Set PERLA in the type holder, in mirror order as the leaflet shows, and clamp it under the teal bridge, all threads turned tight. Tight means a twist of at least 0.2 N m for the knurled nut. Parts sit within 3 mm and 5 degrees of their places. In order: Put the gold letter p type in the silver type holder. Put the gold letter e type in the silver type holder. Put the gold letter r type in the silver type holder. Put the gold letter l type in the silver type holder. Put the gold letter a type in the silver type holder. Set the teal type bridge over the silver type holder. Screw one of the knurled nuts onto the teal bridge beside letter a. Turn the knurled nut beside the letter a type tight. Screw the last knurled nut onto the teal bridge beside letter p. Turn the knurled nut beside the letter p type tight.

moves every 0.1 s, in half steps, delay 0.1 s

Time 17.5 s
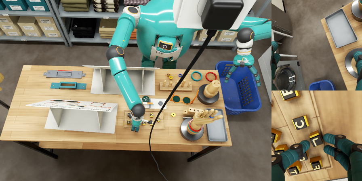C563 R508790343500600499476499403023t500479646i512519647m488519647e479707408 L642726382517577438418546534126t500575645i512426647m488426647e689708458

hold
hold
Rt500505500i500495500m500495500
hold
Rt500505500i500495500m500495500
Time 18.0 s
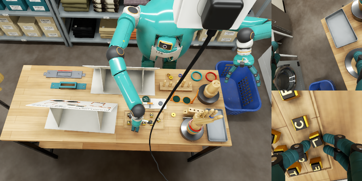C563 R508790343500600499476499403019t500482646i512518647m488518647e479707408 L642726382517577438418546534126t500575645i512426647m488426647e689708458

Ri500498500m500498500
Rt500504499i500498499m500498499
Rt500506497i500495498m500496498
R500494500
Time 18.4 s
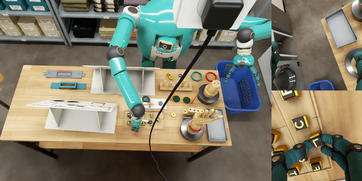C563 R508790343500600499476499403013t500485646i512515647m488514646e479707408 L642726382517577438418546534126t500575645i512426647m488426647e689708458

R500486500t500506498i500494498m500496499e503488503
R503474500500498500500m500498500e503480503
R504462501500494500500t500504499i500493498e502476504
R517466508501480499500
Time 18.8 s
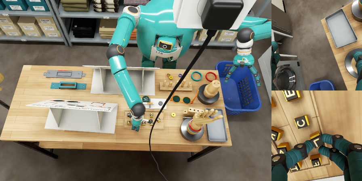C563 R508786343500600499477499403009t500487645i512515647m488510645e479705408 L642726382517577438418546534126t500575645i512426647m488426647e689708458

R536476514500460500500
R555494525500440500500
R573496530500420500500
R581498532500410500500e527492497
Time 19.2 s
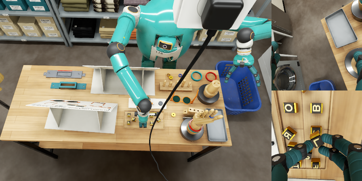C563 R518782347500600499513499401009t500486645i512515647m488510645e480702409 L642726382517577438418546534126t500575645i512426647m488426647e689708458

R583500536500408500500e531494495
R580500534501410499500e531500495
R574500531501416499500
R561506525500430500500
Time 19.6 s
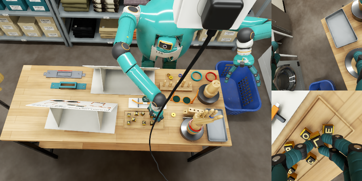C563 R535782355500600500574500432009t500486645i512515647m488510645e486701408 L642726382517577438418546534126t500575645i512426647m488426647e689708458

R541516518500452500500
R523526510501474499500
R510532504
R501530501500498500500
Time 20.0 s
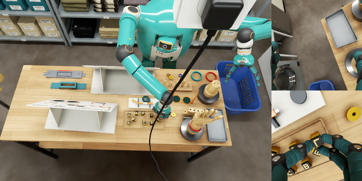C563 R544786358501600500591500459009t500486645i512515647m488510645e491704407 L642726382517577438418546534126t500575645i512426647m488426647e689708458

R500520500
R500510500
R500504500
hold
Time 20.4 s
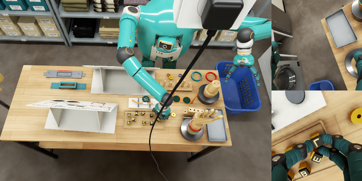C563 R544790358500600500591500459009t500486645i512515647m488510645e491707406 L642726382517577438418546534126t500575645i512426647m488426647e689708458

hold
Rt500503499i500494498
Rt500501500i500498500
Rt500499500i500501500m500501500
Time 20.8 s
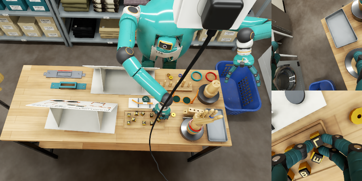C563 R544790358500600500591500459010t500486645i512515647m488510645e491707406 L642726382517577438418546534126t500575645i512426647m488426647e689708458

Rt500498500i500502500m500503500
Rt500497499i500503499m500504500
Rt500496500i500504500m500505501
Rt500494500i500505500m500508501
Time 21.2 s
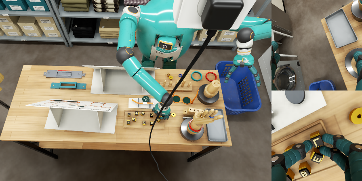C563 R544790358500600500591500459015t500483645i512518647m488513645e491707406 L642726382517577438418546534126t500575645i512426647m488426647e689708458

Ri500503500m500507501
hold
Rm500503501
Rt500499500
hold
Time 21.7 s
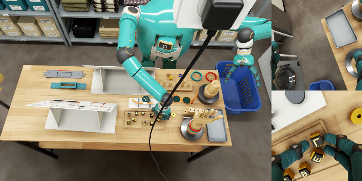C563 R544790358500600500591500459026t500478645i512521647m488521647e491707406 L642726382517577438418546534126t500575645i512426647m488426647e689708458

R500498500m500501500
R500490500
R497480500500502500500e499480504
R489470498500508500500
R473466494500518500500
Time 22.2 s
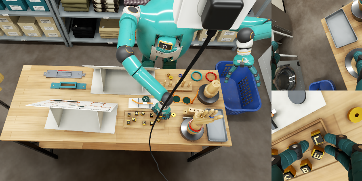C563 R543787358500600500591500458027t500478645i512521647m488522647e491705406 L642726382517577438418546534126t500575645i512426647m488426647e689708458

R446476492500538500500
R419490489500556500500
R400498486500566500500e441486515
R391500483500572500500e441486517
